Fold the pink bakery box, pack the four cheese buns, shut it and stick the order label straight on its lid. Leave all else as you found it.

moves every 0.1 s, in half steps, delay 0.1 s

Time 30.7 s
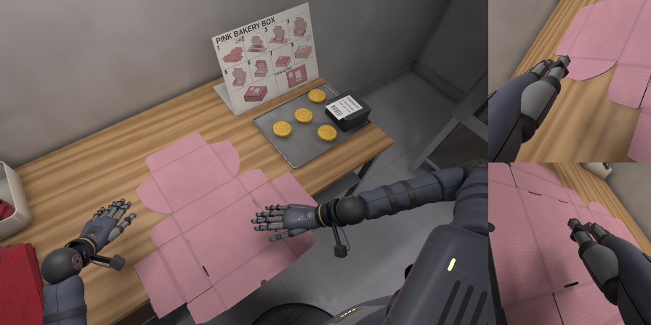C558 R529722318481598500403481516030t556604575i526643597m504653602r482643600l460621588e638666331 L411710317501600509491509401029t555396574i527357597m504347602r483358601l461380589e429677215

R487550414502506506500t501500500 L487554528512500500500
R487550414502504506500l499504495 L485554528514500500500
R488546422502504504500 L485554528514500500500
R492540442500504504500t498501500r500503497 L487554528512500500500
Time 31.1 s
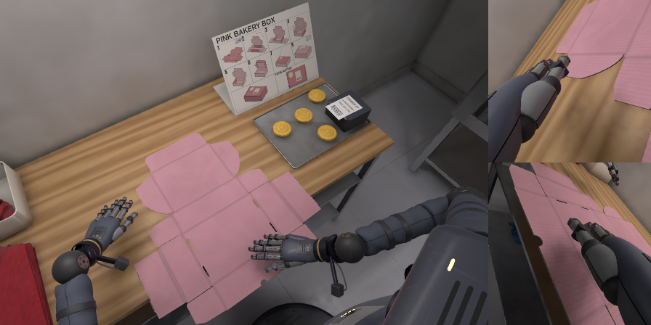C558 R526733299477597502405477519030t556603575i526643597m504653602r483643601l461619590e636683319 L407721323501598518491518402029t555396574i527357597m504347602r483358601l461380588e433683219

R495534464500502504500t499500500 L489552528512500500500
R498530484r500503497 L489548526512500500500
R500526496t501500500r500502497 L493546524512500500500
R500526500t501500500 L497542520512500502500
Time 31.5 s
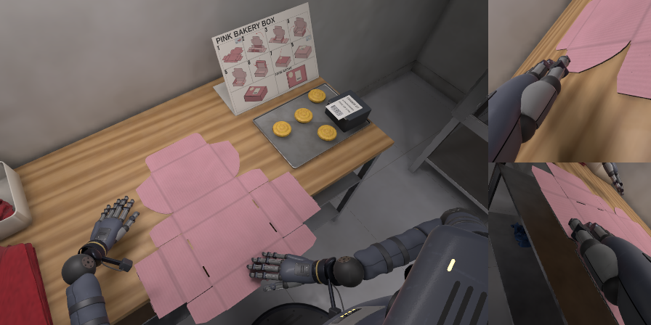C558 R525740293475597502405475521030t555604575i526643597m504653602r483645597l461620589e635687313 L405732329501596527491527404029t555396574i527357597m504347602r483358601l461380588e438687225

R500526502500500502500 L501538518512502502500
R500526500r499501499e498504496 L504534516512502500500
R500522500t501500500 L507528518510500500500
R500512500500500500500r499501499 L513518524506500502500
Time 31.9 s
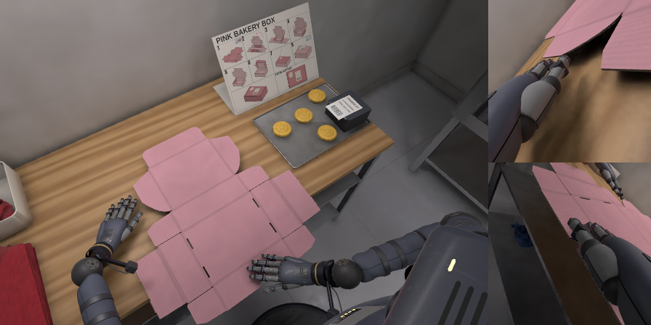C558 R525745293473596502406473520030t556604575i526643597m504654601r482646597l461620588e635688312 L405740333501594535490535407029t555396574i527357597m504347602r483358601l461379588e442690230

Rt499500500r500501499 L521508529504502504500
Rt498501500m500499501r500500499 L525502531502504504500
Rr500499500 L527502531
Rm500498502r500499499 L525500533502502502500
